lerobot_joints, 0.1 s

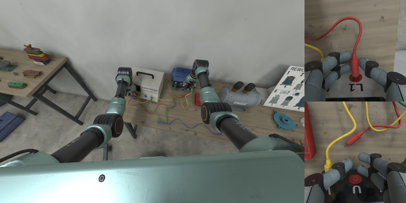R joints 43 9 51 10 -91 -85, 643 -304 70, 7 7 -100, 18 98 8, 8, tips 0 -13 145, 12 13 147, -12 10 146. L joints 37 -12 57 -9 -94 -107, 606 126 55, 2 -1 -100, 41 91 0, 10, tips 0 13 146, 12 -14 146, -12 -14 147. Torso joints 734. Base. Camera 125 -5 721, 54 -3 -84, -5 -100 0
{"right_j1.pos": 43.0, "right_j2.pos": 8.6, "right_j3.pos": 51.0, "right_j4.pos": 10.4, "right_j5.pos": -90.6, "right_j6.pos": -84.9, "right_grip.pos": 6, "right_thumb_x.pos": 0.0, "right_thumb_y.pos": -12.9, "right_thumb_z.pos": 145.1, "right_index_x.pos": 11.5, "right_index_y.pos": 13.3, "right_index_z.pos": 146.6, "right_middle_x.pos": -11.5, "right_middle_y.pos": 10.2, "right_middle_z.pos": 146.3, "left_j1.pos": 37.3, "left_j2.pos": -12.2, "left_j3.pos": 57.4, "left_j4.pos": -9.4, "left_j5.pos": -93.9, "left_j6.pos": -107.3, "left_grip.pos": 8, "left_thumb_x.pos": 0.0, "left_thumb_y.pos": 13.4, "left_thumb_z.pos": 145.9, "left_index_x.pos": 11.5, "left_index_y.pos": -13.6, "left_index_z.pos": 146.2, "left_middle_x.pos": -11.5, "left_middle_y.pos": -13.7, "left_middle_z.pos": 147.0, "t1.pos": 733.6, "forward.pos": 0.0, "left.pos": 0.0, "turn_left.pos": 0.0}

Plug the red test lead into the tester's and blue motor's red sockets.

{"right_j1.pos": 43.5, "right_j2.pos": 8.6, "right_j3.pos": 50.3, "right_j4.pos": 10.3, "right_j5.pos": -90.2, "right_j6.pos": -85.0, "right_grip.pos": 0, "right_thumb_x.pos": 0.0, "right_thumb_y.pos": -8.9, "right_thumb_z.pos": 145.1, "right_index_x.pos": 11.5, "right_index_y.pos": 8.3, "right_index_z.pos": 146.6, "right_middle_x.pos": -11.5, "right_middle_y.pos": 6.9, "right_middle_z.pos": 146.5, "left_j1.pos": 37.5, "left_j2.pos": -12.2, "left_j3.pos": 57.0, "left_j4.pos": -9.4, "left_j5.pos": -93.7, "left_j6.pos": -107.2, "left_grip.pos": 8, "left_thumb_x.pos": 0.0, "left_thumb_y.pos": 14.9, "left_thumb_z.pos": 145.6, "left_index_x.pos": 11.5, "left_index_y.pos": -10.3, "left_index_z.pos": 147.1, "left_middle_x.pos": -11.5, "left_middle_y.pos": -13.9, "left_middle_z.pos": 145.7, "t1.pos": 733.6, "forward.pos": -0.1, "left.pos": 0.0, "turn_left.pos": 0.0}
